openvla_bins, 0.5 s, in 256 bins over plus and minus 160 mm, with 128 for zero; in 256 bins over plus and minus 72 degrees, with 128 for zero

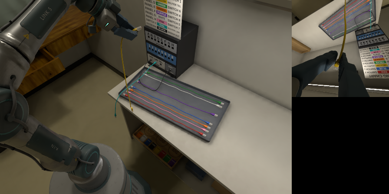R -46 -236 685, 66 28 69, -18 -84 51, 10. Base. Camera 1681, -9 -63 -77

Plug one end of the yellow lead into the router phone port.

38 117 141 124 112 99 0 128 128 128
